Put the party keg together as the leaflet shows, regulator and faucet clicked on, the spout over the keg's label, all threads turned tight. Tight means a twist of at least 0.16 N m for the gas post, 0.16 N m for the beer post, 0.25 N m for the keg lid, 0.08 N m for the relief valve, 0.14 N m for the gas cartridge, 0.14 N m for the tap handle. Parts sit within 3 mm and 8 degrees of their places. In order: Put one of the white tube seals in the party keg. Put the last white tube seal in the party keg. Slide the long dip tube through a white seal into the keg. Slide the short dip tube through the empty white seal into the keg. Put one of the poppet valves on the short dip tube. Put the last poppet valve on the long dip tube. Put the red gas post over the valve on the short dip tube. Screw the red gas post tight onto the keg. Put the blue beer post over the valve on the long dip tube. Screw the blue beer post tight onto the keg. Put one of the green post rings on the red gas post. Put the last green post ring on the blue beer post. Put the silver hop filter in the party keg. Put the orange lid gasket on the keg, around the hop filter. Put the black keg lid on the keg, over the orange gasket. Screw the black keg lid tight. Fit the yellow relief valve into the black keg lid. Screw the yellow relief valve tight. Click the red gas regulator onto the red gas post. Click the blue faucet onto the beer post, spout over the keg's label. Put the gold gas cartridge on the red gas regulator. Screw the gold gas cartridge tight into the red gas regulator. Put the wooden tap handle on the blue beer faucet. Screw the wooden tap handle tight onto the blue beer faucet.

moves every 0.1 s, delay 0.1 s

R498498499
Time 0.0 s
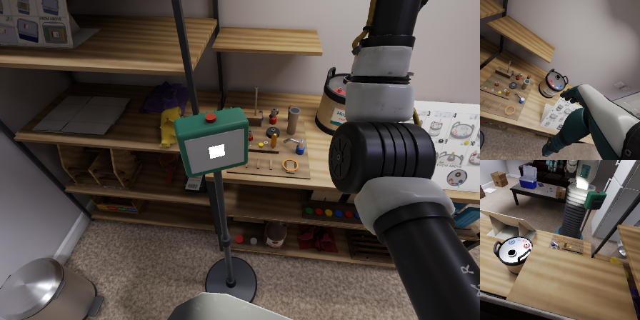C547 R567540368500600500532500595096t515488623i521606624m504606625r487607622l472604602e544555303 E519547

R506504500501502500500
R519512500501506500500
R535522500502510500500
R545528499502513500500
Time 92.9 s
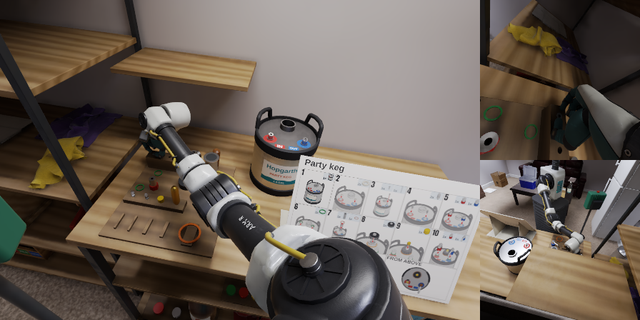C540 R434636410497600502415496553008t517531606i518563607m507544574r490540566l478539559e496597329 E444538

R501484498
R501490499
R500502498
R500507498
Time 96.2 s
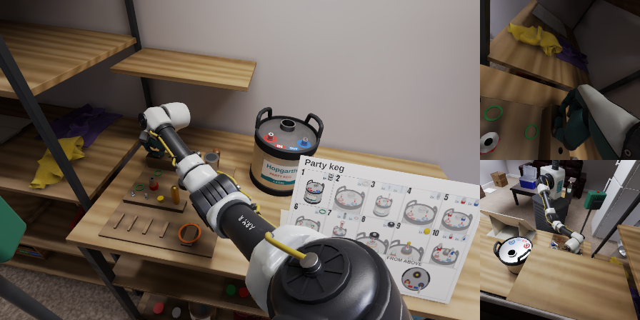C540 R434636410497600502415496553002t518534606i518559607m507544568r490541561l479540555e496597329 E444538

R500490498
hold
Ri500498500
Rm500500501
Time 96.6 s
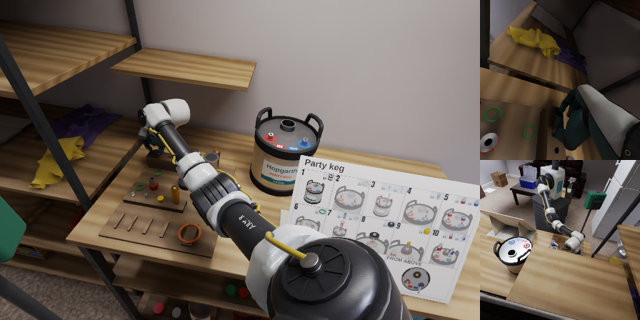C540 R434634410497600502415496553002t518534606i518559607m507544568r490541561l479540555e496597330 E444538

hold
R501496499t500502499
R501488499
R501480499
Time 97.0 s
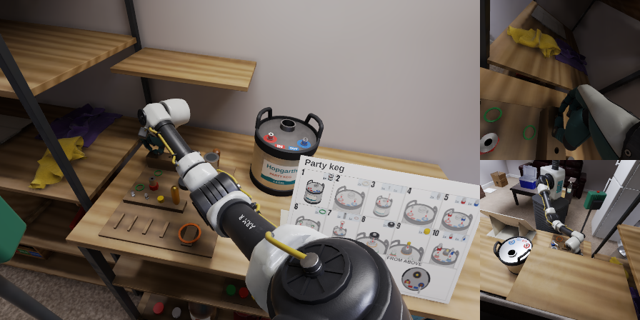C540 R434633410497600502415496553002t518534606i518559608m507544569r490541561l479540555e496597330 E444538

R500475498
R502472495500499500500
R508466488500495500500
R515459482500492500500
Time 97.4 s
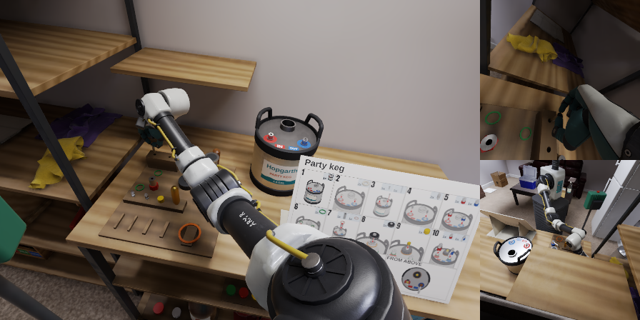C540 R434622409496600502414496551002t518534606i518559608m507544569r490541561l479540555e497595331 E444538

R520455478500489500500
R520457479500488500500
R517464484499489500500
R511473491499492500500
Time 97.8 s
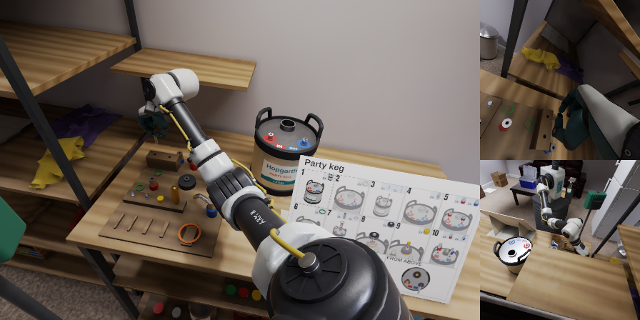C540 R441609403496600502408496540002t518534606i518559608m507544569r490541561l479540555e504596334 E444538

R505485495
R502493497i501497498
hold
R501498499
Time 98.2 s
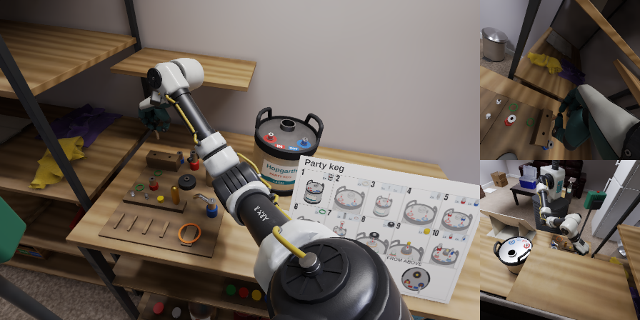C540 R443604401496600501406496535002t518534606i518558608m507544569r490541561l479540555e507593336 E444538

hold
B499502494
B499508480
B498515463
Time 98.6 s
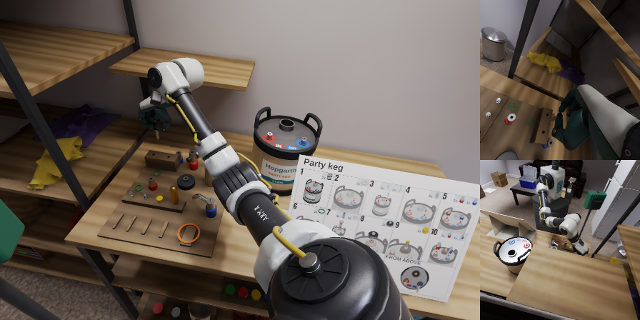C541 R443604401496600501406496535002t518534606i519558608m507544569r490541561l479540555e506593335 E444538

B497521448
B496525437
B496528431
B496527432
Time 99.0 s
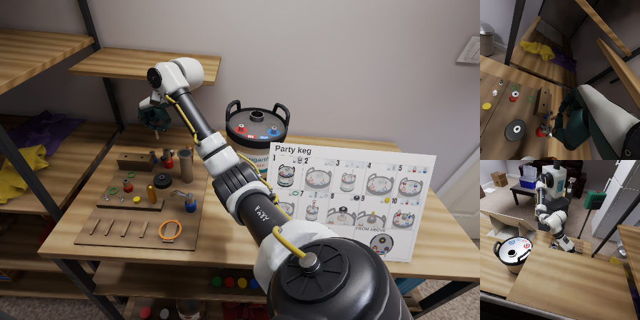C541 R443604401496600501406496535002t518534606i519558608m507544569r490541561l479540555e504594337 E444538

B496525437
B497520449
B498514465
B499507483
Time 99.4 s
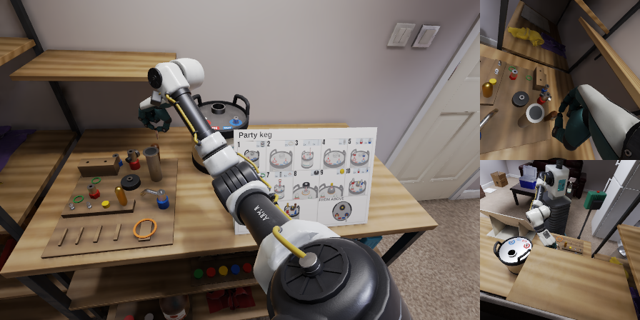C540 R443604402496600501406496535002t518534606i519558608m507544569r490541561l479540555e505593337 E444538

hold
hold
hold
hold
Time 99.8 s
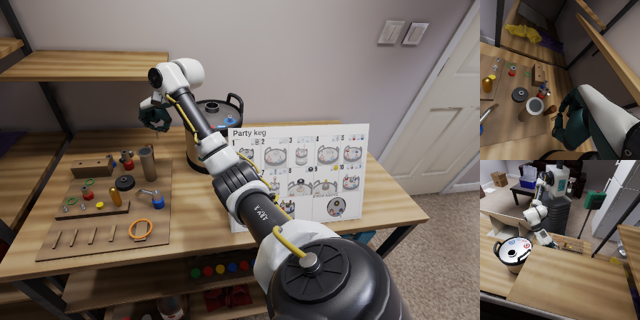C541 R443604401496600501406496535002t518534606i519558608m507544569r490541561l479540555e507593335 E444538

hold
hold
hold
hold
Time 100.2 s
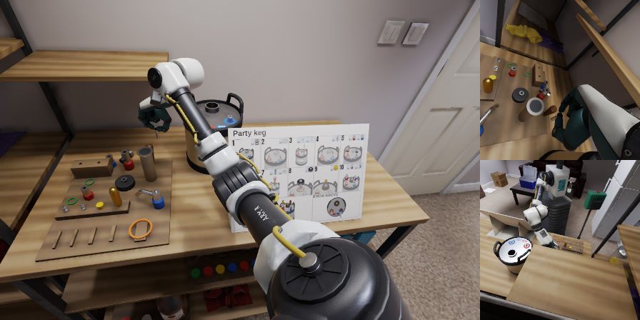C540 R443604401496600501406496535002t518534606i519558608m507544569r490541561l479540555e507593336 E444538

hold
hold
R511492502500497500500
R522485507500493500500
R534475513500489500500
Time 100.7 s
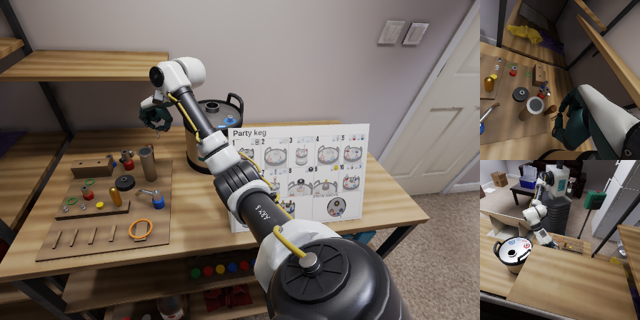C540 R445603402496600501406496533002t518534606i519558608m507544569r490541561l479540555e508593336 E444538

R538468516500486500500
R540463518500485500500
R540463518500485500500
R537468516500487500500
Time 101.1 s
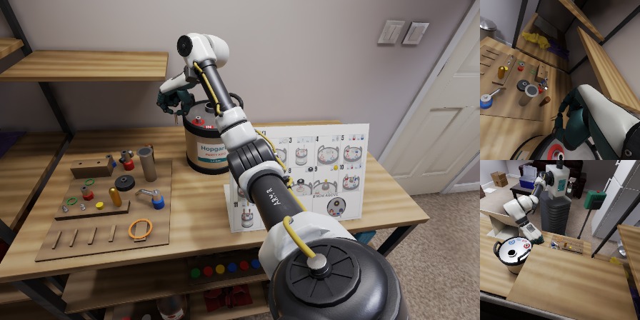C541 R459591409496600500401496515002t518534606i519558608m507544569r490541561l479540555e513582342 E444538

R534474515501489500500
R527486511501493500500
R520498507
R511509503
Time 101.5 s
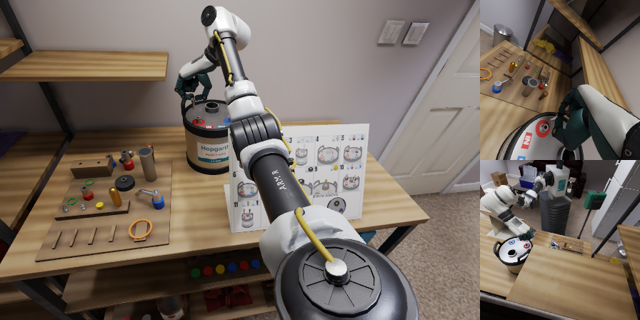C541 R471584415496600500400496503002t518534606i519558608m507544569r490541561l479540555e513568346 E444538

R505512500
R501509498
hold
hold
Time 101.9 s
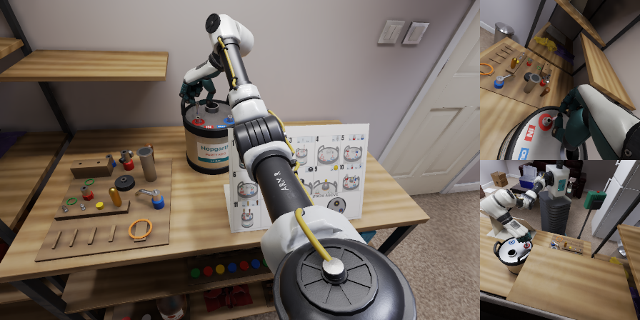C541 R473588416496600500400496503002t518534606i519558608m507544569r490541561l479540555e515569346 E444538

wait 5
R500498496
hold
R501498497
R501498498
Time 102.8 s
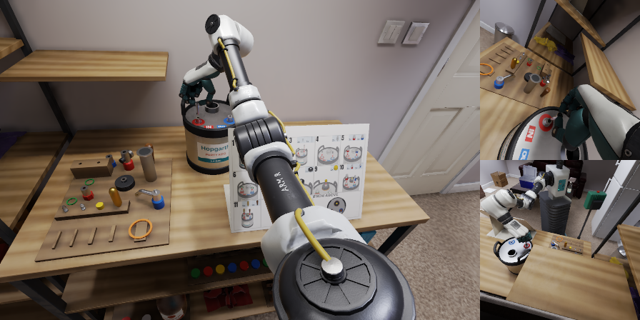C541 R473588416496600500400496503002t518534606i519558608m507544569r490541561l479540555e516570346 E444538

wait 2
R500499497
R500501497
R501502498500500499500
R501502498
R500502498
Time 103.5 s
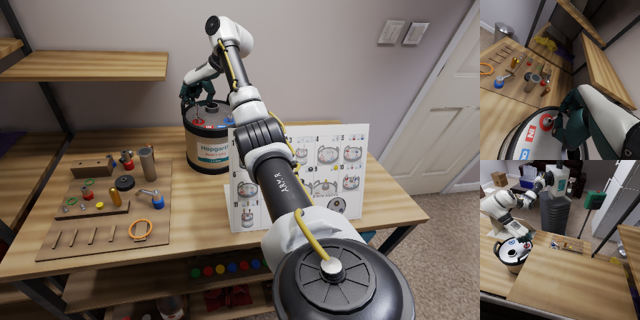C541 R473589416497600500400497503002t518534606i519558608m507544569r490541561l479540555e516570346 E444538

R500503497
R500503497
R501503497
R501503498500500499500
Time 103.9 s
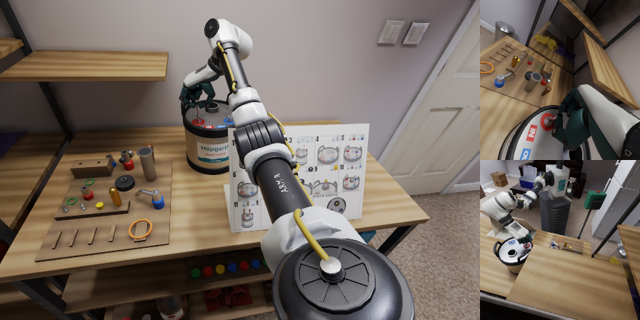C541 R473591416497600500400497503002t518534606i519558608m507544569r490541561l479540555e516571346 E444538

R501504498
R500504497
R500504497
R501503498
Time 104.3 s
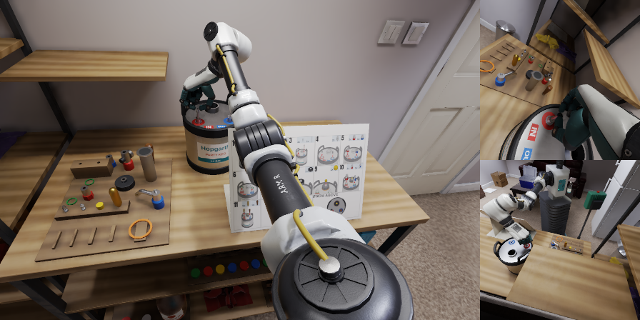C541 R473593416498600500400498502002t518534606i519558608m507544569r490541561l479540555e516572346 E444538

R501503498
R501504498
R500504498
R500503498
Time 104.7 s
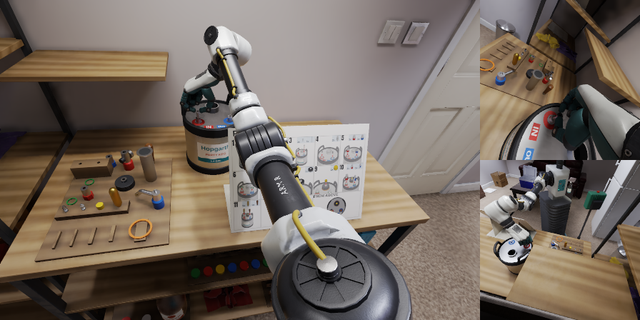C541 R473595416498600500400498503002t518534606i519558608m507544569r490541561l479540555e516573345 E444538

R500503497
R500503497
R501503497
R501504498
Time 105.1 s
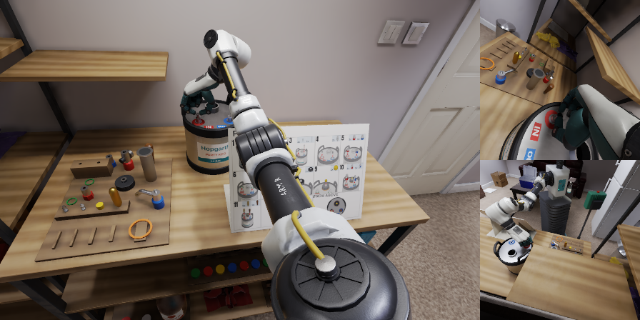C541 R473597416498600500400498503002t518534606i519558608m507544569r490541561l479540555e517574345 E444538

R501504498
R500504498
R500503497
R500503497
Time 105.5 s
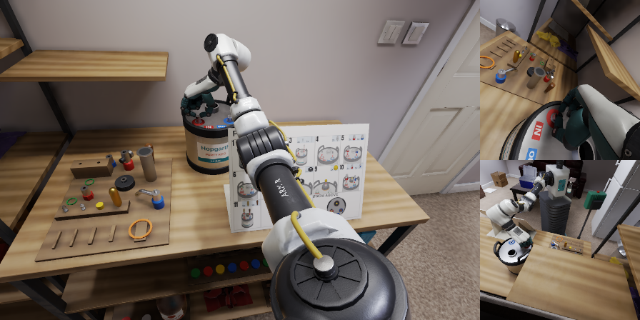C541 R473599416498600500400498503002t518534606i519558608m507544569r490541561l479540555e517575345 E444538

R501503497
R501503498
R500498498
R500498498
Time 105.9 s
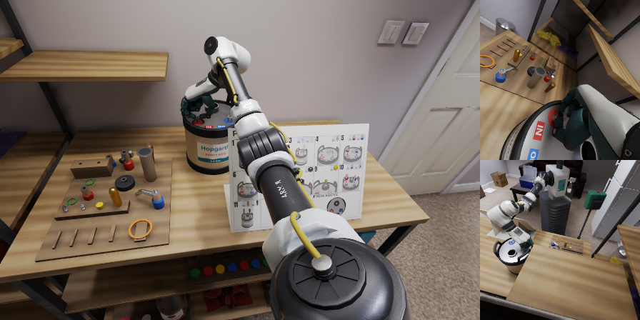C540 R473600416498600500400498503002t517534606i519559608m507544569r490541561l479540555e518576345 E444538

hold
hold
hold
hold
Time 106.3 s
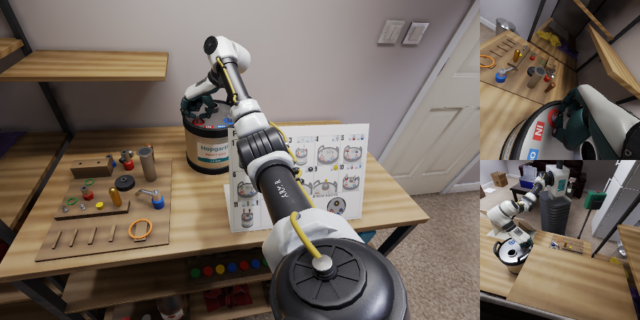C541 R472600416498600500400498503002t517534606i519559608m507544569r490541561l479540555e518576345 E444538

Rt501502500
Rt501501500i500499500
Rt500499500i500501500
Rt500497500i500503500
Rt500495501i500504500
Rt500496500
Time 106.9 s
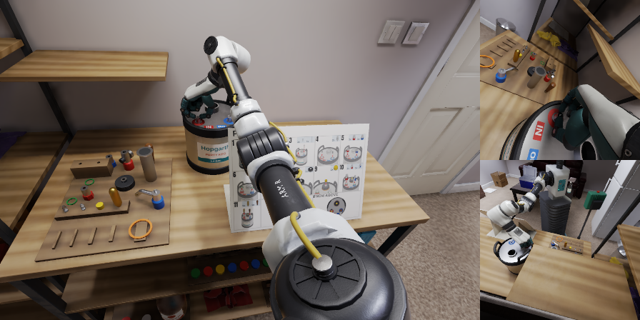C541 R472600416498600500400498503003t518533606i519560608m507544569r490541561l479540555e518576345 E444538

hold
Rt499500500i499502500m500500502r500500502l500500502
Rt500500501m500500503
Rm500500504r500499503
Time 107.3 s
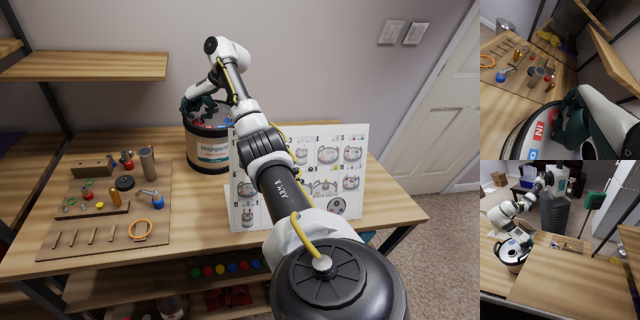C541 R472600416498600500400498503009t517530606i518563608m507544570r491541562l479540556e518576345 E444538

Rr500500502l500500502
Rr500500502
R501496498m499500501r500500502
R501489498l500499501
R500481497
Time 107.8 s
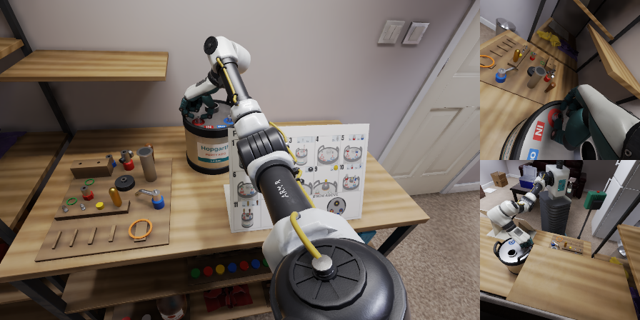C541 R473600416498600500400498503009t518529607i518564608m507543573r491540565l479540558e518576345 E444538

R499477495
R497478494
R495483494500499500500
R492488494
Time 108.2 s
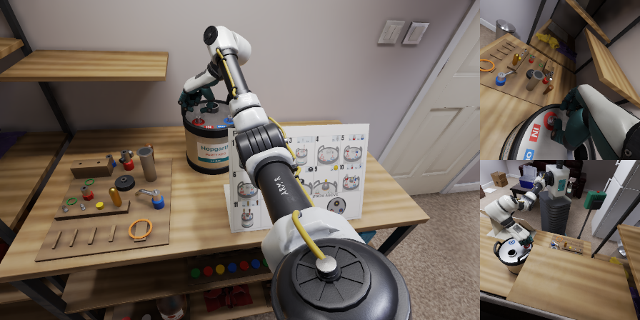C541 R472593415498600500400498503009t518529607i518564608m506543574r491540566l478539559e517573345 E444538

R495494495
hold
hold
hold
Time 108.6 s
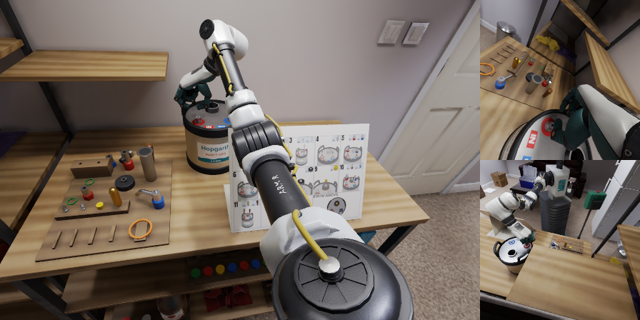C541 R470591414498600500400498502009t518529607i518564608m506543574r491540566l478539559e515572345 E444538

R500498498t500499502i500502503m500500502
Rt501492510i499511512m500501514
Rt501477517i501526517m499513534
Rt500467515i505535513m499543547
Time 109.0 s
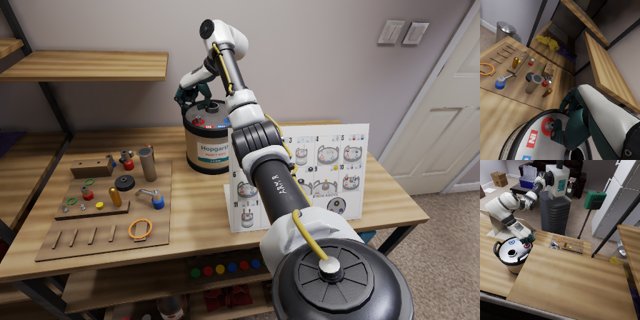C541 R470591414498600500400498502013t518527610i517568613m506543578r491540566l478539559e514572345 E444538

Rt498467506i506529504m501556536
Rt497479500i505515499m501546517
Rm501528502
Ri501502499
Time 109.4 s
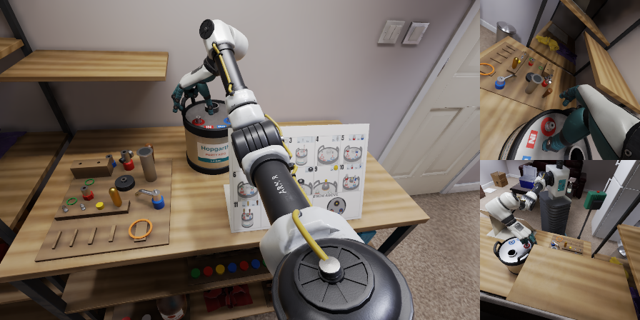C541 R470591414498600500400498502093t517491624i523604625m506595626r491540566l478539559e514572345 E444538

hold
R499498495t499507501i500492501m500490500
R492499489501501500500t499516501i501489500m500488500
R485500480501502500500t500515501m500488500
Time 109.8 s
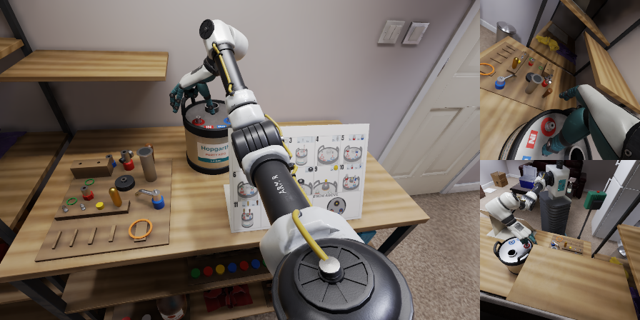C541 R470591414498600500400498502096t515489623i523601626m506604625r491540566l478539559e515572345 E444538

R476502471500503500500t500512500m500488500
R470504465500503500500t500512500i500493499m500488500
R466506463500503500500t500514500i500488500m500488500
R465507464t500513500i500487500m500488500
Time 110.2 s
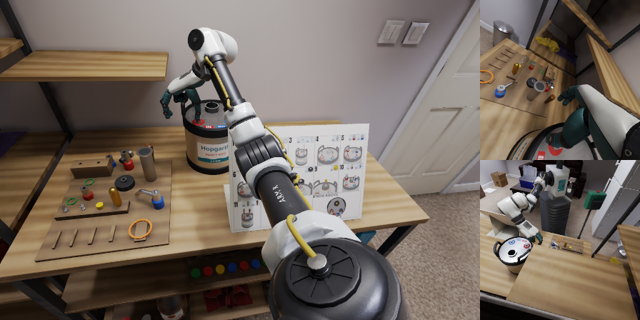C541 R460592403498600501400498505063t515509624i524589625m506585625r491540566l478539559e517584342 E444538

R464508465499502500500t500510500i500488500m500488500
R464509466499502500500t500509500i500488500m500488500
R463510467500503500500t500509500i500488500m501488500
R464511468t500508500i500490500m501495500
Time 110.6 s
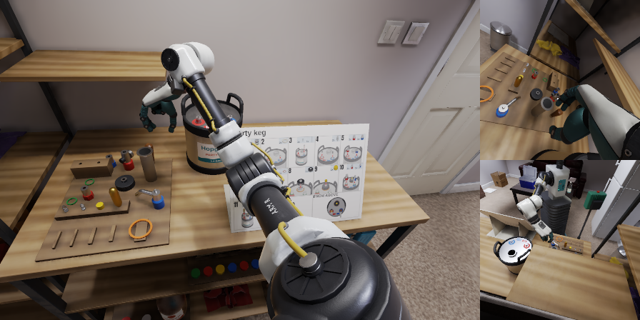C540 R448596392499600500400499508037t515521625i524575625m506572625r491540566l478539559e512590338 E444538

R463511469500502500500t500503500m500496500
R463512470500502500500t500499500i500499500m500499500
R462513471500503500500t500503499i499498499m500496499r499500499l501500499
R462515471t500501500i500499500m500499500r499500500l501500500
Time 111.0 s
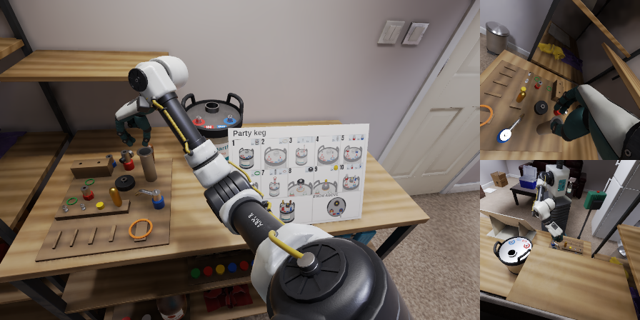C540 R434601380499600500401499511023t515527625i524565625m506566625r491540566l478539559e501598331 E444538

R462515472500502500500t500504499i500498499m500499499r500500499l500500499
R463517473500502499500i500498500r500501498l500500499
R462517474500503499500t500501500i500500501m500501500r500500501l500500501
R461519475i500501501m500501501
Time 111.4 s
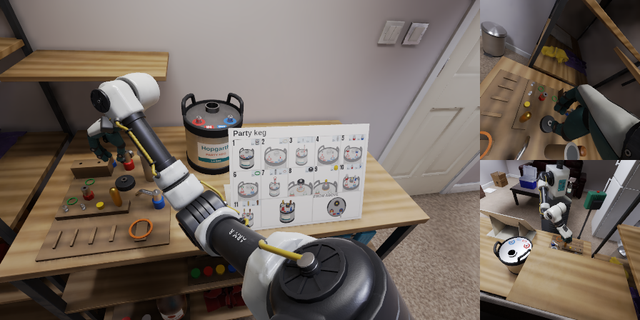C540 R420607370499600500401499514019t515530624i524563625m506564624r490540565l479539558e488603320 E444538

R461519476501502500500
R462520477501502500500
R462522478501502500500
R463523480501502500500
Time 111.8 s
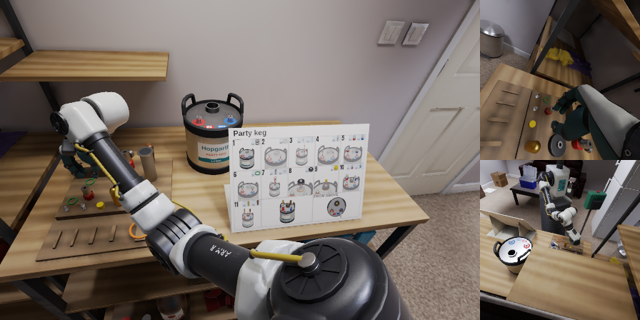C540 R405615361500600500401500517020t515530624i524564626m506565625r490540566l479539560e477605309 E444538

R464525481500502500500
R468525484
R476525488
R485522492501501501500
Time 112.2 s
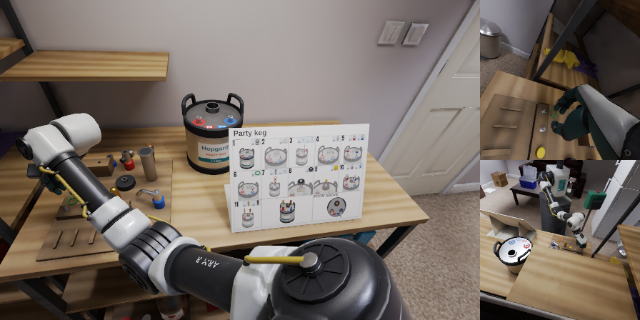C540 R391625354501600500402501519020t515530624i524564626m506565625r490540566l479539560e469603301 E444538

R493518495
R498513497
R500507499
R501502499
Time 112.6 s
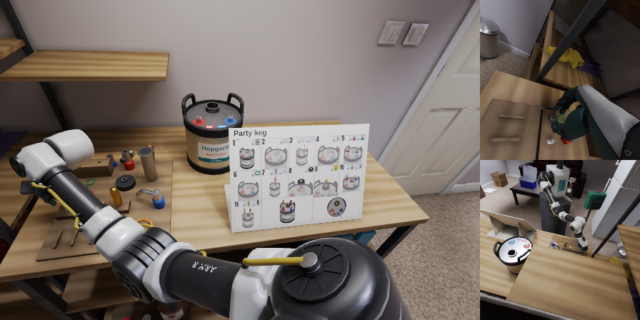C540 R387633353500600500402500520020t515530624i524564626m506565625r490540566l479539560e469604298 E444538

hold
hold
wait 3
R500498500
hold
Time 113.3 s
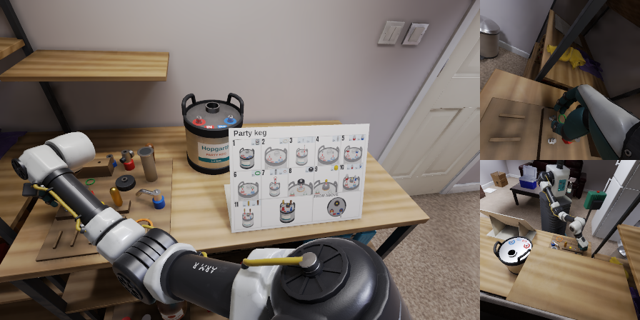C540 R387634353500600500402500520020t515530624i524564626m506565625r490540566l479539560e469604298 E444538

hold
hold
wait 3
R500504498
R500510498
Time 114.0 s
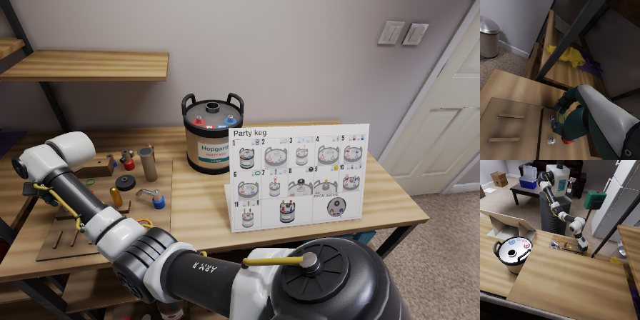C540 R387634353500600500402500520020t515530624i524564626m506565625r490540566l479539560e469604298 E444538

R500514498
R500511499
R501506499
hold
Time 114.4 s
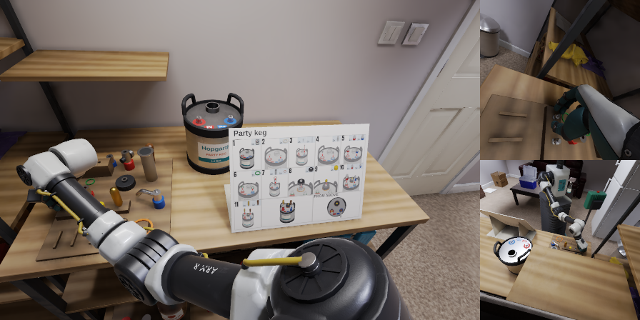C540 R387639353500600500402500520020t515530624i524564626m506565625r490540566l479539560e469605298 E444538

hold
Rt500504500i500494500m500495500
hold
Rt500504500i500494500m500495500
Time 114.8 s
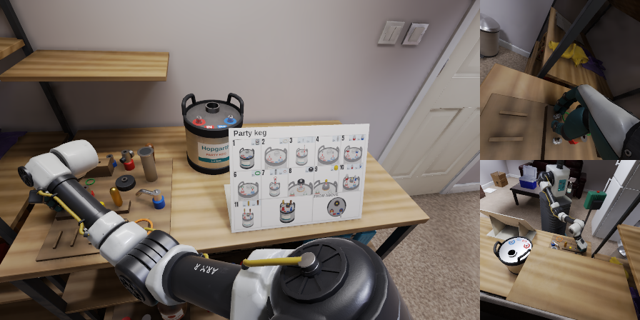C540 R387640353500600500402500520016t515531624i524562626m506563626r490540566l479539560e470605298 E444538

Rt500504500i500493500m500495500
Rt500504500i500494500m500495500
Rt500504500i500493499m500494500
Rt500504500m500494500
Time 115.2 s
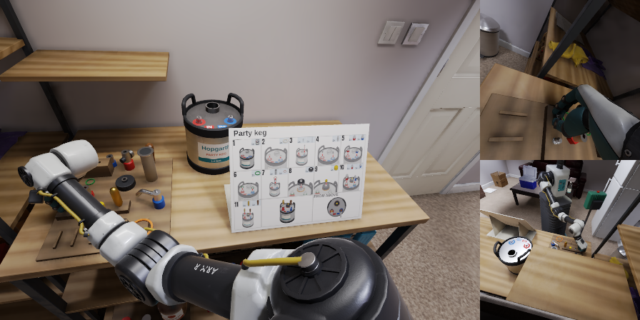C540 R387640353500600500402500520005t515536624i524554626m506557626r490540566l479539560e470605298 E444538

Rt500502499i499497499m500498499
Rt500505498r500500498l500500498
Rr500500497
Rt501506499i500497500m500497499l501500497
